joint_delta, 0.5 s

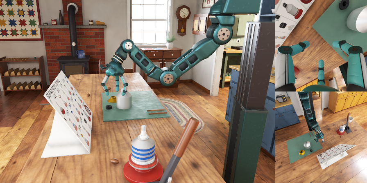R joints -13 43 92 15 -98 164, 591 147 171, -1 0 -100, -81 -59 1, 75, tips 0 -46 152, 40 23 152, -40 23 152. Torso joints 780. Base. Camera 299 1207 525, 16 -94 -31, -99 -17 0

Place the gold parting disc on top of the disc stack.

R626519430478558508499t500500500i500500500m500500500 B500500500
